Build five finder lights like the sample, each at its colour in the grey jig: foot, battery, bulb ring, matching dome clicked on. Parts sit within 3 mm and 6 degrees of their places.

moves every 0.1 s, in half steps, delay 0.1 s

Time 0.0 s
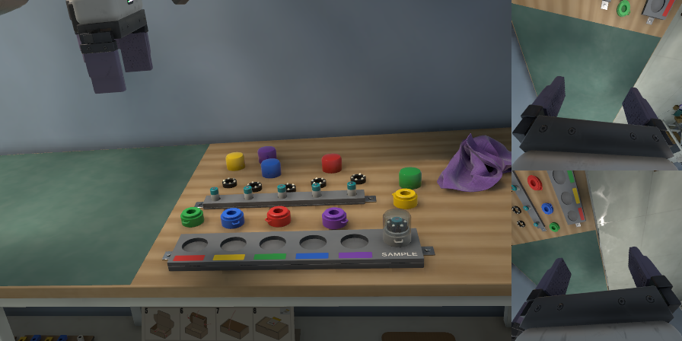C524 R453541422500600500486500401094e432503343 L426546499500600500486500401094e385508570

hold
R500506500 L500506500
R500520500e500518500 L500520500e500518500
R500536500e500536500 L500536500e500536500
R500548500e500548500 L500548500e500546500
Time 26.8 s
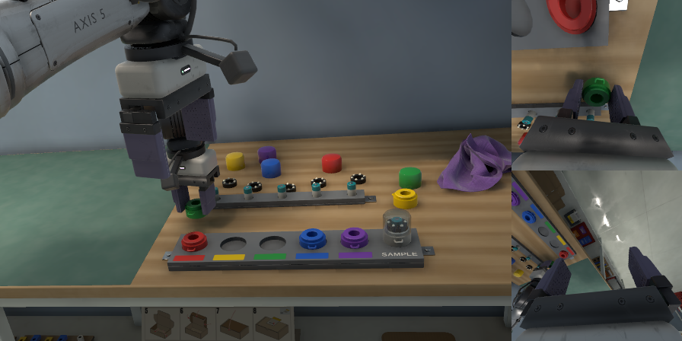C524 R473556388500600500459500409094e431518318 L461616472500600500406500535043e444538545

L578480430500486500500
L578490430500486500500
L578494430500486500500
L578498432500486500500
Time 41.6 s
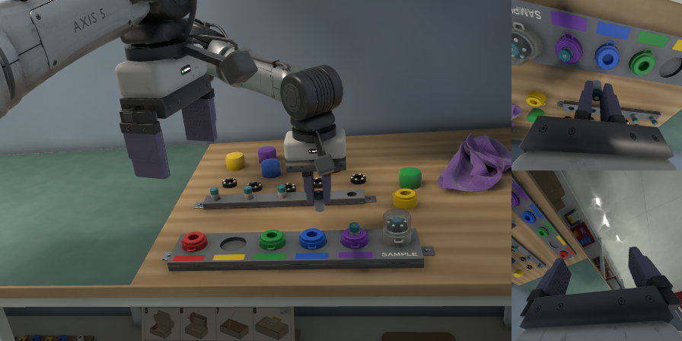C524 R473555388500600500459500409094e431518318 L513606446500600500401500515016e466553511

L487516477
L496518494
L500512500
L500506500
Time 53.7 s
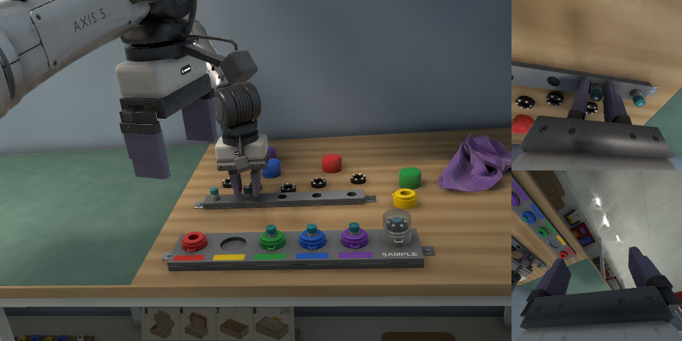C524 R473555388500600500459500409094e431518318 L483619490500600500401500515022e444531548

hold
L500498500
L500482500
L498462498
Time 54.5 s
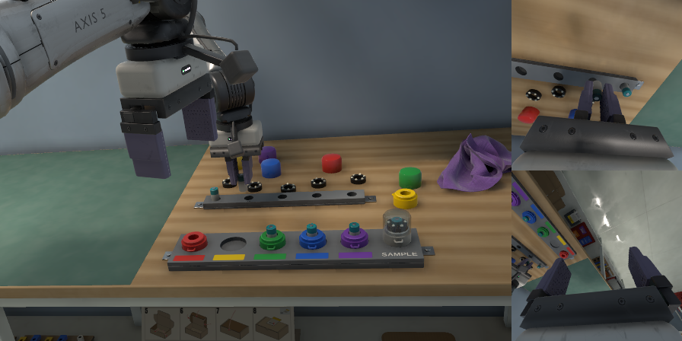C524 R473555388500600500459500409094e431518318 L480608483500600500401500515016e446529548

L453488415
L453494415
L453498415
L455500415
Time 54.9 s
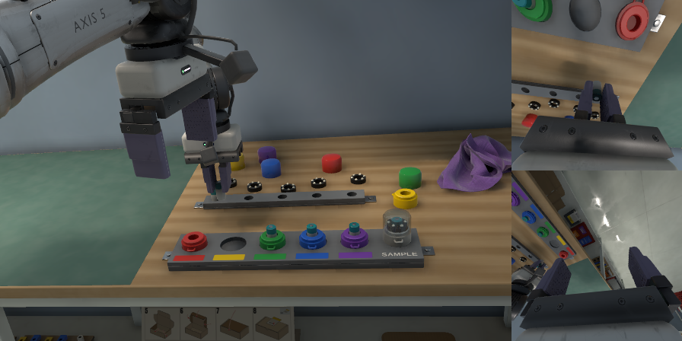C524 R473555388500600500459500409094e431518318 L471606468500600500401500515016e447539543

L456502421
L462504432
L474510455
L487516477
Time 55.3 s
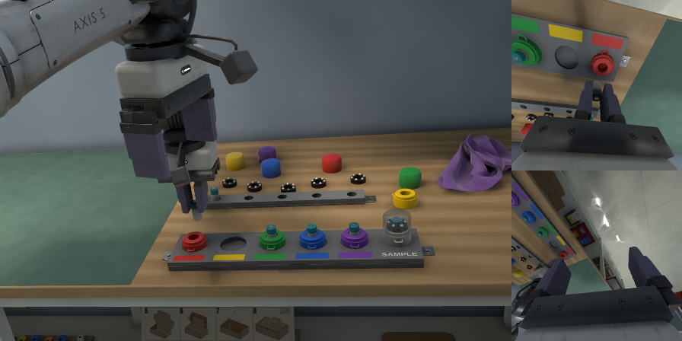C524 R473555388500600500459500409094e431518318 L462606451500600500401500515016e449553532

L496518494
L500512500
L500506500
L500502500
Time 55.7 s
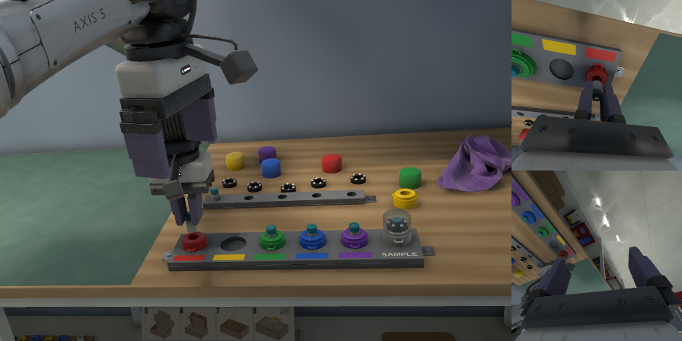C524 R473555388500600500459500409094e431518318 L460609448500600500401500515016e448557529

hold
hold
L500506500
L500516500
L500524500
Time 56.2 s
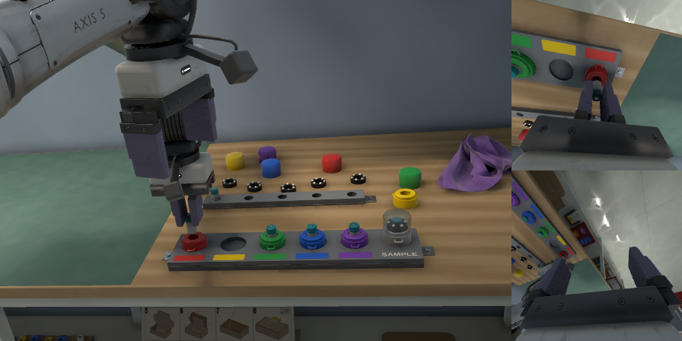C524 R473555388500600500459500409094e431518318 L460610448500600500401500515016e448557529

L500528500
L500526500
L500520500
L500510500
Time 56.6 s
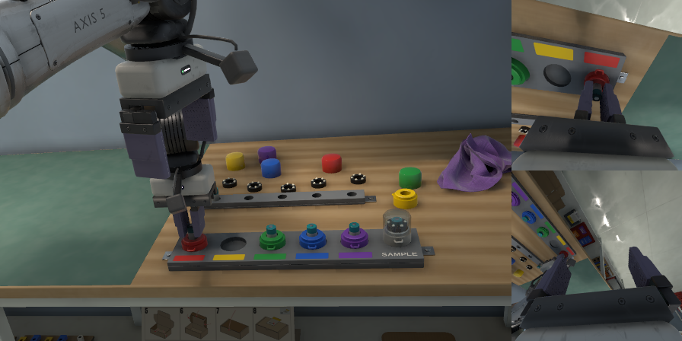C524 R473555388500600500459500409094e431518318 L460615448500600500401500515016e447559528

hold
hold
L500500500500500500526
hold
hold
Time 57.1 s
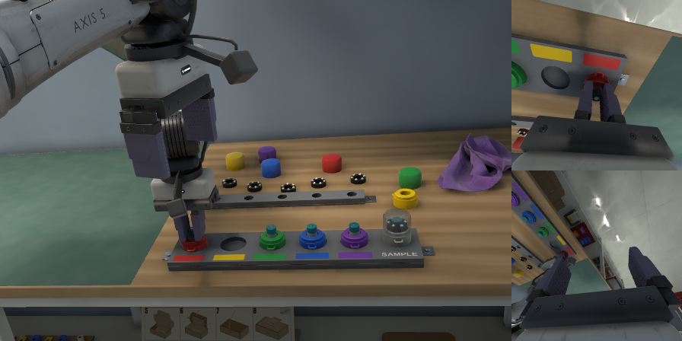C524 R473555388500600500459500409094e431518318 L460616448500600500401500515016e446559528

hold
hold
hold
L502492502
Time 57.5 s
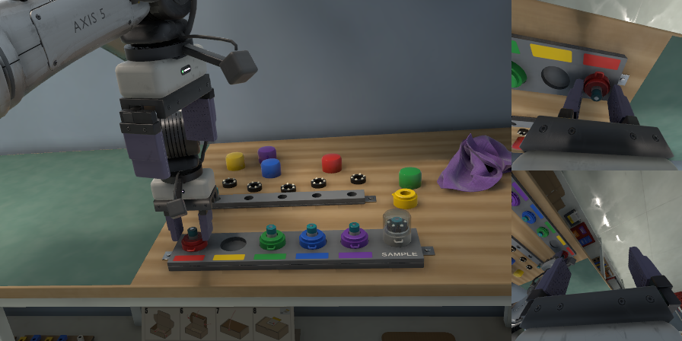C524 R473555388500600500459500409094e431518318 L460616448500600500401500515042e446559528

L508476508
L523468527
L543472552
L560482571
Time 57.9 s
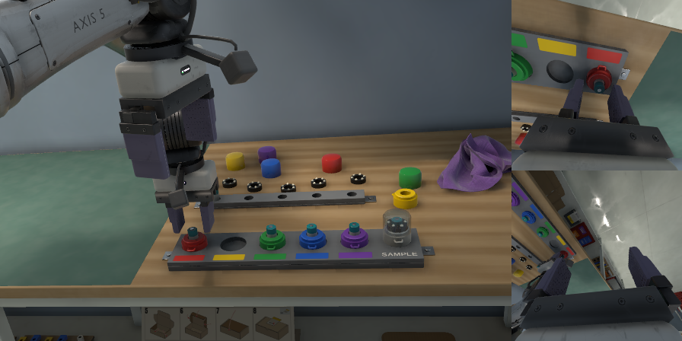C524 R473555387500600500459500409094e431518318 L464612452500600500401500515042e448553533

L564492578
L564498576
L564500576
L566500578
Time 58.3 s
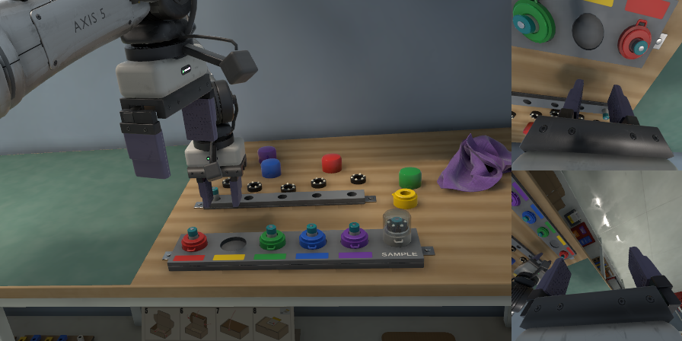C524 R473555388500600500459500409094e431518318 L475610466500600500401500515042e448543540

L564500578
L564502576
L564504576
L564510576
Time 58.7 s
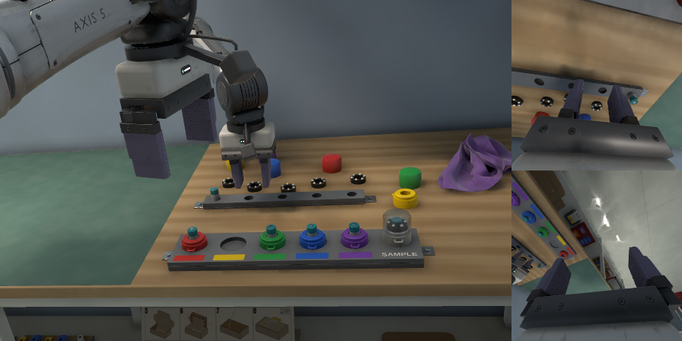C524 R473555388500600500459500409094e431518318 L489610482500600500401500515042e448533545

L562520574
L551532561
L536542542
L521540523
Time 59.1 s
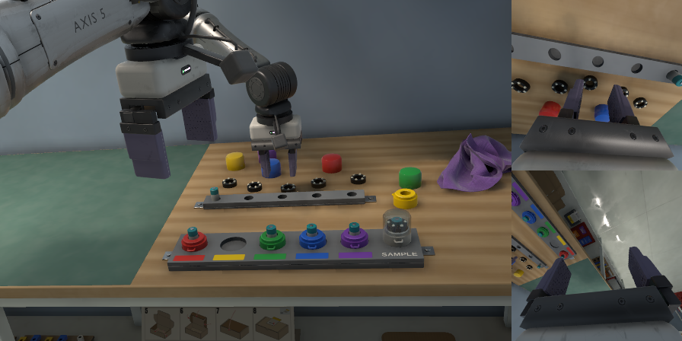C524 R473555388500600500459500409094e431518318 L502614497500600500401500515042e448531546

L507530510
L502518502
hold
hold
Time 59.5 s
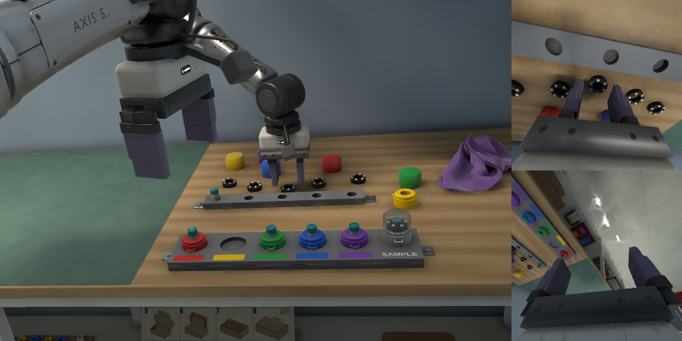C524 R473555388500600500459500409094e431518318 L504621501500600500401500515042e448535544

hold
hold
L498510498
L496520496
L496522496
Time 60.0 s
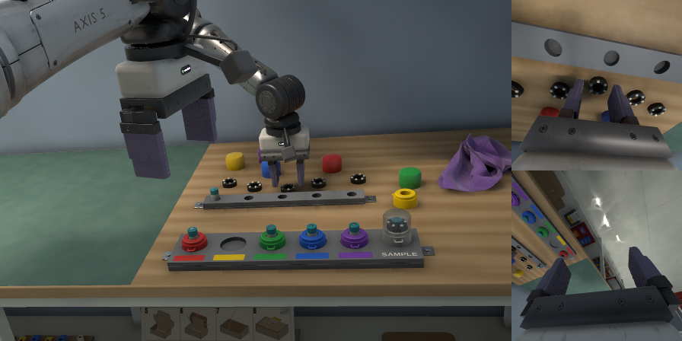C524 R473555388500600500459500409094e431518318 L504622500500600500401500515042e448536543

L498514500
L500506502
L500502500
hold
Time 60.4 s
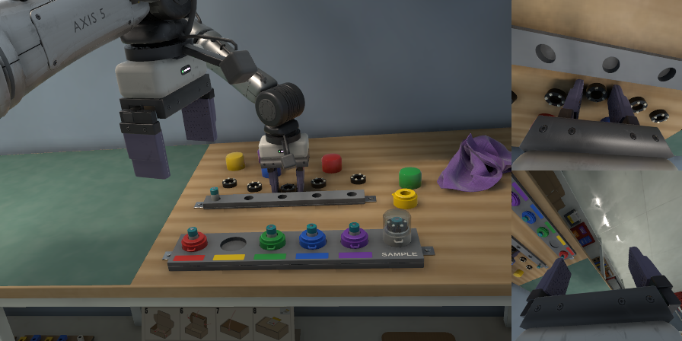C524 R473555388500600500459500409094e431518318 L504625500500600500401500515042e448538543

hold
L500500500500500500485
hold
hold
hold
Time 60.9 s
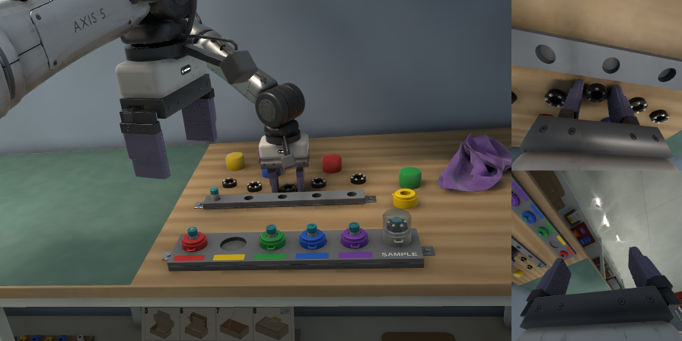C524 R473555388500600500459500409094e431518318 L504625500500600500401500515042e448538543

hold
hold
L500498500
L498482494500496500500
L499464486500492500500
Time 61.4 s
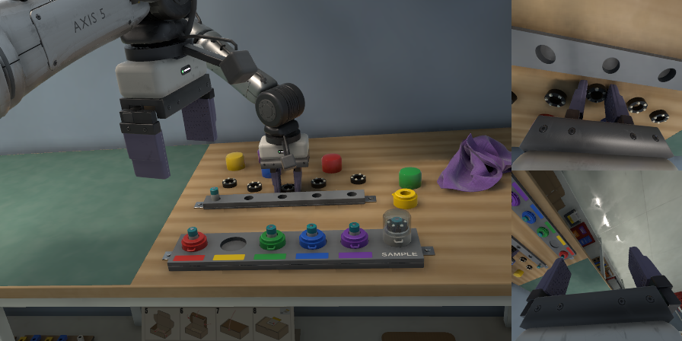C524 R473555388500600500459500409094e431518318 L504625500500600500401500515031e448537543

L496448464500490500500
L491444441500488500500
L488450423500486500500
L485462417500486500500
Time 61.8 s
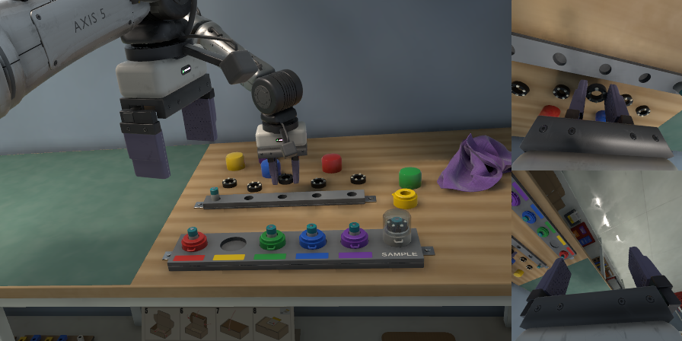C524 R473555388500600500459500409094e431518318 L503615493500600501400500508031e449535544

L485472413500486500500
L485478411500486500500
L485484409500486502500
L485490409498484500500
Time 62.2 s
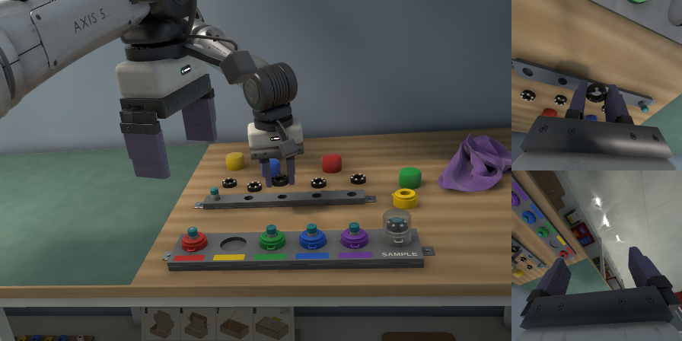C524 R473555388500600500459500409094e431518318 L500608475500600501400500497031e452541538

L483494407498484500500
L483496409500486500500
L487500413500486500500
L488504423500486500500
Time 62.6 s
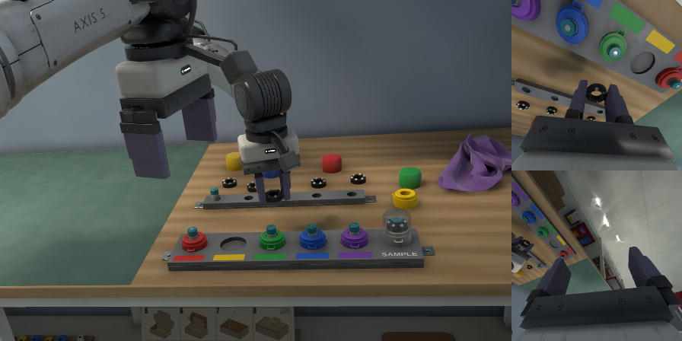C524 R473555388500600500459500409094e431518318 L496607453500600500401500485031e458554523

L491512449500488500500
L495516476500492500500
L498516494
L500512500
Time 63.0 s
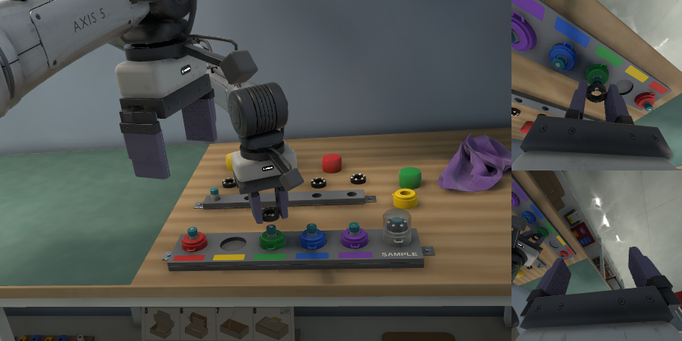C524 R473555388500600500459500409094e431518318 L494609444500600500402500478031e458558517

L500506500
L500502500
hold
hold
L500506498
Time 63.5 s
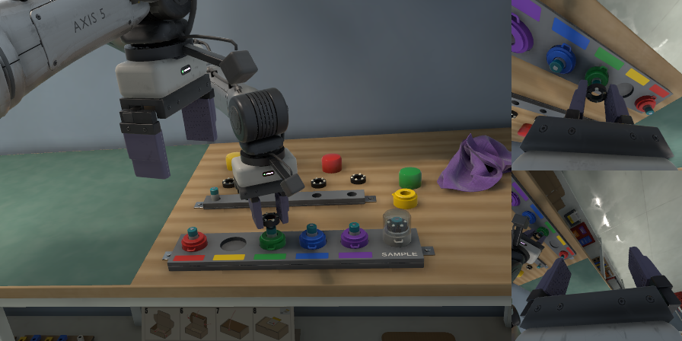C524 R473555388500600500459500409094e431518318 L494610444500600500403500478031e458558517

L500512498
L500520498
L500524500
L500524500
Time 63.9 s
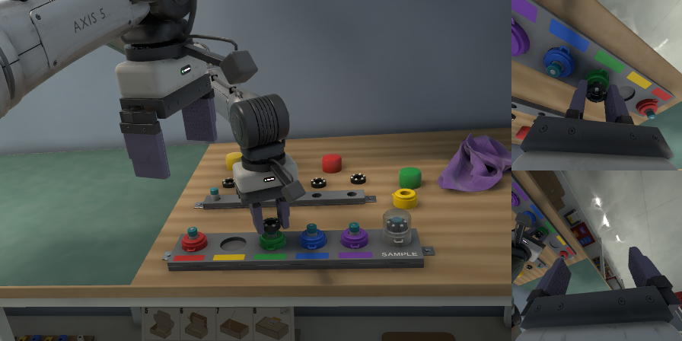C524 R473555388500600500459500409094e431518318 L494614443500600500403500478031e458559516

L500518498
L500510500
hold
hold
L500502500500500500511
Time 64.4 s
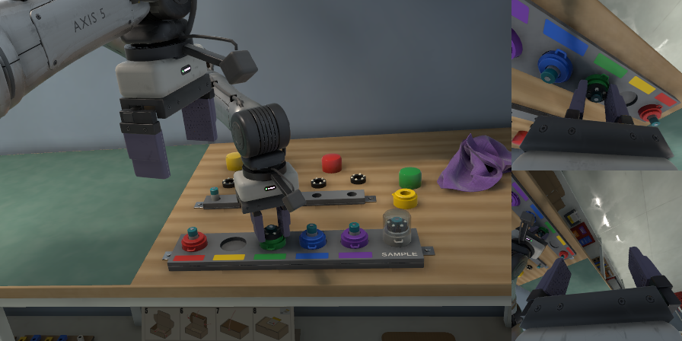C524 R473555388500600500459500409094e431518318 L494617443500600500403500478031e457560515

hold
hold
hold
hold
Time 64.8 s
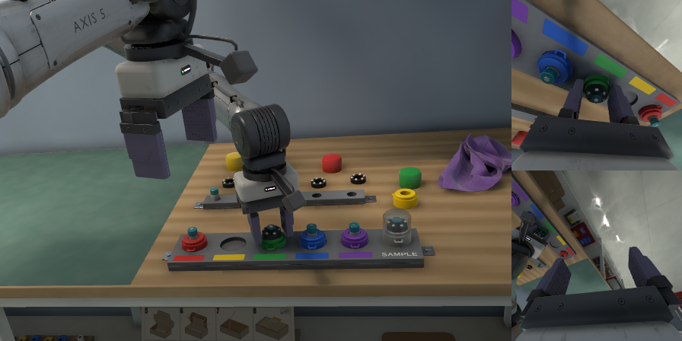C524 R473555388500600500459500409094e431518318 L494617443500600500403500478042e457561515

hold
L500490502
L502472506
L513464527
L525472557
L536484582
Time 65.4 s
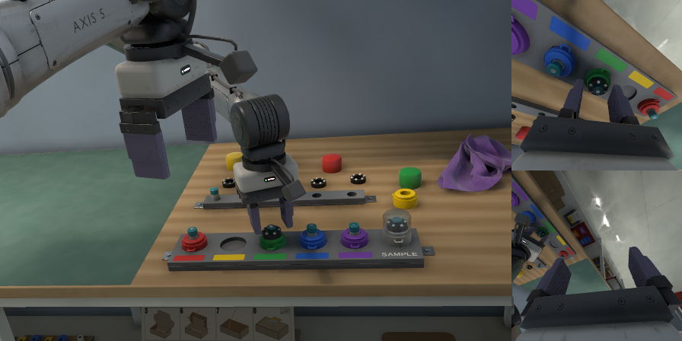C524 R473555387500600500459500409094e431518318 L496612447500600500403500478042e457556520

L537494590
L537498588
L537500588
L539500588
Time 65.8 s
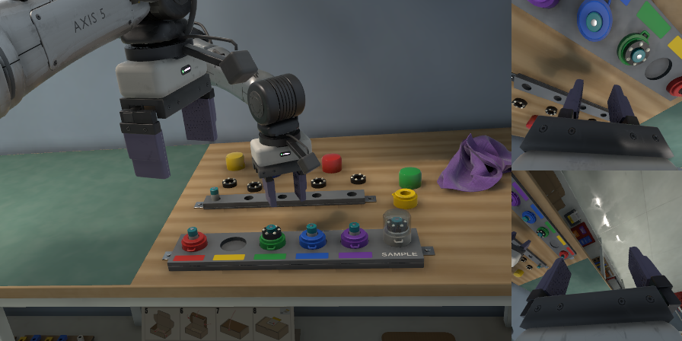C524 R473555388500600500459500409094e431518318 L504610465500600500403500478042e455548531

L539500590
L537502590
L537504590
L537510588
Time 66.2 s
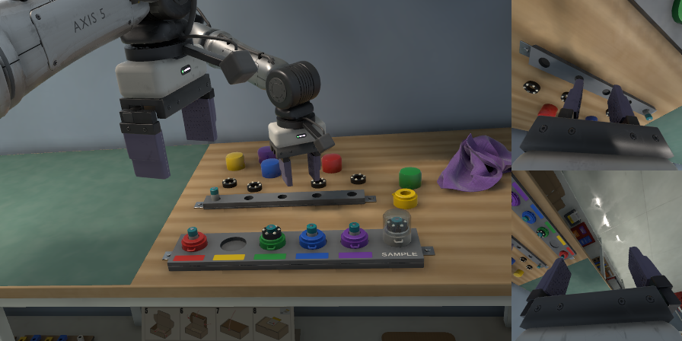C524 R473555388500600500459500409094e431518318 L511610482500600500403500478042e453542536

L537520586
L532532572
L521542551
L512540529
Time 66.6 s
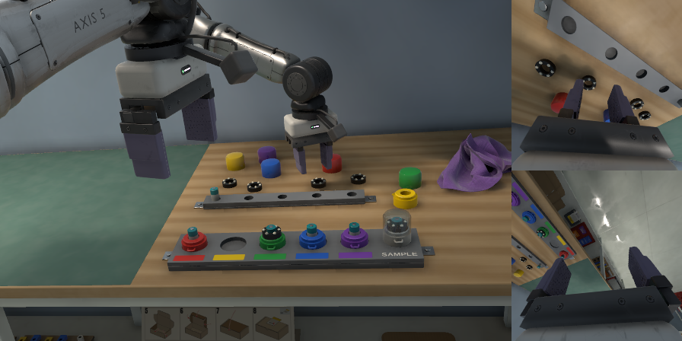C524 R473555388500600500459500409094e431518318 L519615501500600500403500478042e452541538

L503530510
L502518502
hold
hold
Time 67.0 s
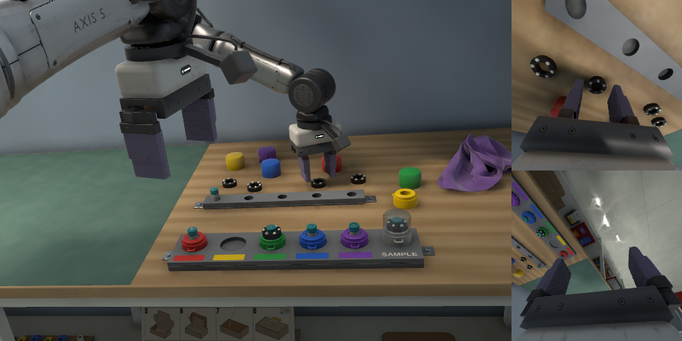C524 R473555388500600500459500409094e431518318 L520621504500600500403500478042e452543536

hold
L500510500
L500520500
L498522498
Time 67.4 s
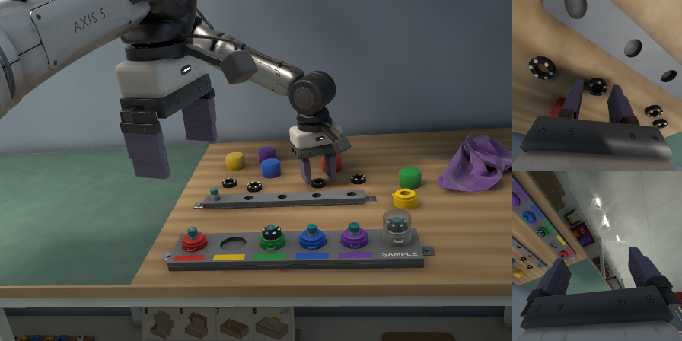C524 R473555388500600500459500409094e431518318 L520623504500600500403500478042e453544536

L500514500
hold
L500502500
hold
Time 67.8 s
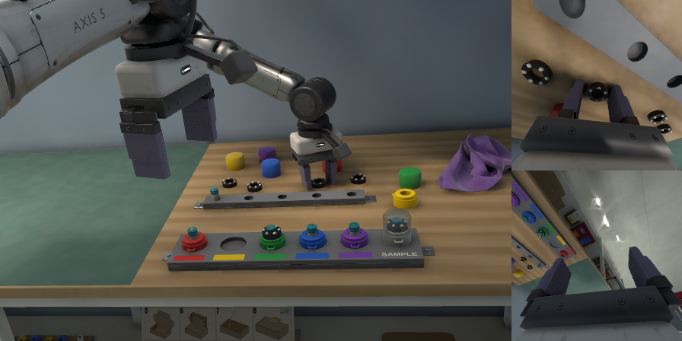C524 R473555388500600500459500409094e431518318 L520625504500600500403500478042e453545535

hold
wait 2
L500500500500498500485
hold
L500500500500500500500
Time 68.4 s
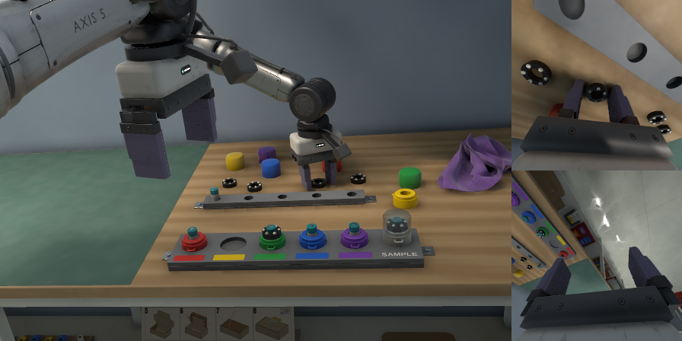C524 R473555388500600500459500409094e431518318 L520625503500600500403500477041e452545535

hold
hold
hold
L500490498e504488504
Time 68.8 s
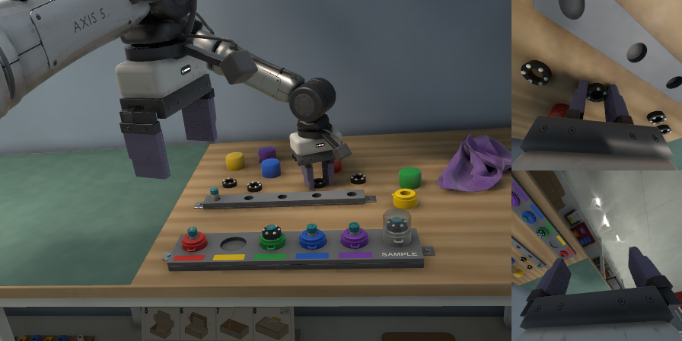C524 R473555388500600500459500409094e431518318 L520625503500600500403500477030e452545535

L498472492500498500500
L497454474500496500500
L493442448500494500500
L488444421500494500500
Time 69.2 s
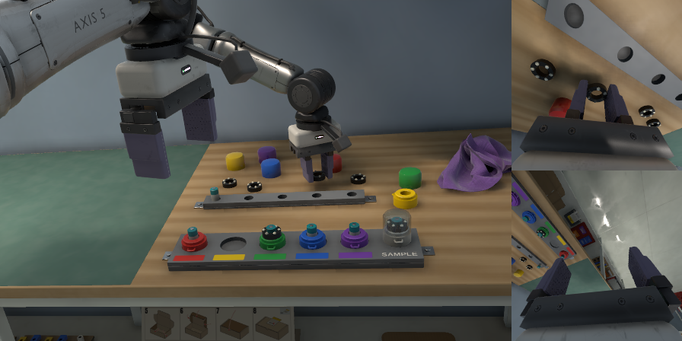C524 R473556388500600500459500409094e431518318 L519617498500600500403500475030e453541537

L487454409500494500500
L487466403500494502500
L485476401500494502500
L486482399500494500500
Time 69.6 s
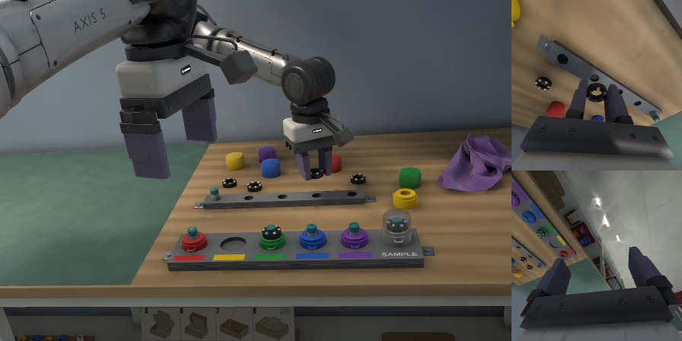C524 R473555388500600500459500409094e431518318 L516609478500600501405500470030e457544531

L484488397500494500500
L484494397500494500500
L484498397498492500500
L485502405498492500500
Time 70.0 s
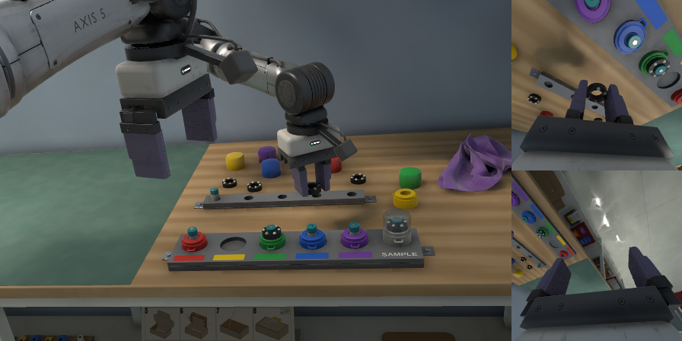C524 R473555388500600500459500409094e431518318 L513607456500600500406500466030e462552519

L487504413500494500500
L492506433500496500500
L494514462500496500500
L497518486
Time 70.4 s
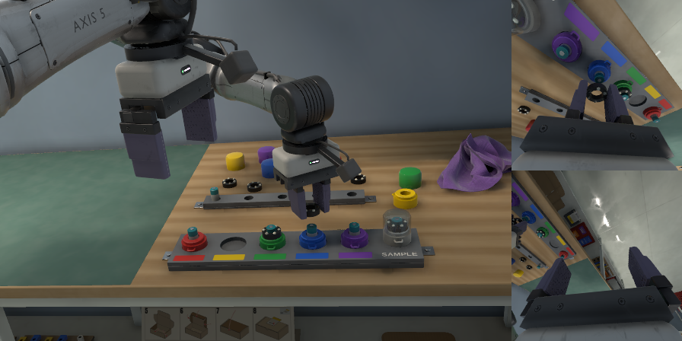C524 R473555387500600500459500409094e431518318 L511609442500600500408500462030e464557509

L498514498500498500500
L500508500
hold
hold
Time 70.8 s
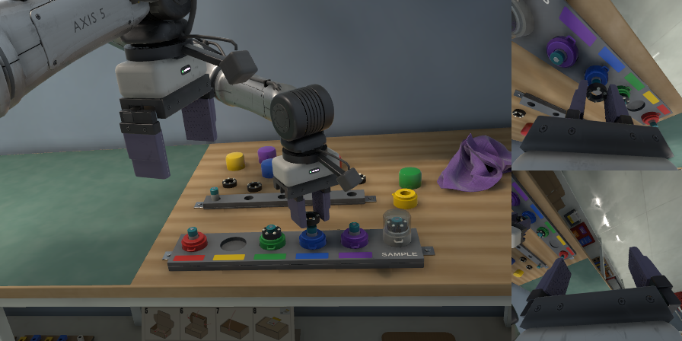C524 R473555388500600500459500409094e431518318 L511611442500600500408500461030e464558508

hold
L502506500
L502512498
L502520498
L500524498
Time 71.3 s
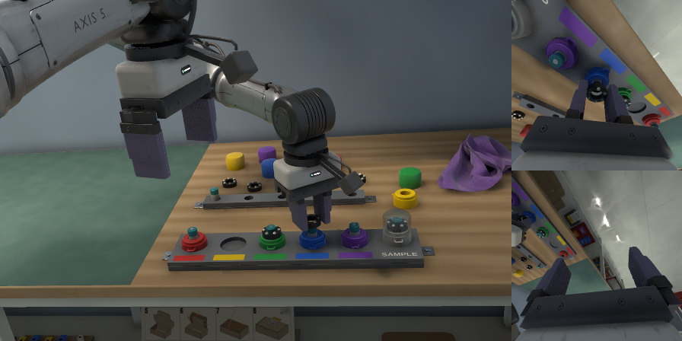C524 R473555388500600500459500409094e431518318 L511612442500600500408500461030e464558508

L500522500
L500518500
L500510500
hold
